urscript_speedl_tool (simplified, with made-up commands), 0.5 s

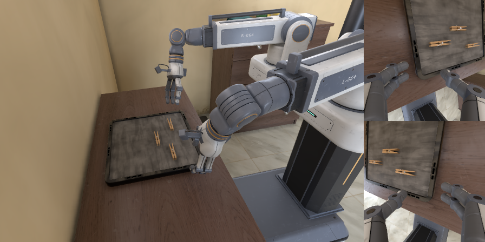R -46 424 758, -9 87 -48, -38 42 82, 63, tips 0 -41 146, 12 39 147, -12 39 147. L 29 425 441, -29 88 39, -1 -40 91, 58, tips 0 39 145, 12 -37 146, -12 -37 146. Camera 492, -2 57 82, 100 3 0

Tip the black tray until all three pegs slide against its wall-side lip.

right: speedl(in_tool([-0.004, -0.002, 0.002, 0.00, 0.00, -0.01]), a=5)
right: rq_move(126)
right: set_thumb([0.000, 0.000, 0.000])
right: set_index([0.000, 0.000, 0.000])
right: set_middle([0.000, 0.000, 0.000])
left: speedl(in_tool([-0.002, 0.003, 0.001, 0.00, 0.00, 0.00]), a=5)
left: rq_move(126)
left: set_thumb([0.000, 0.000, 0.000])
left: set_index([0.000, 0.000, 0.000])
left: set_middle([0.000, 0.000, 0.000])
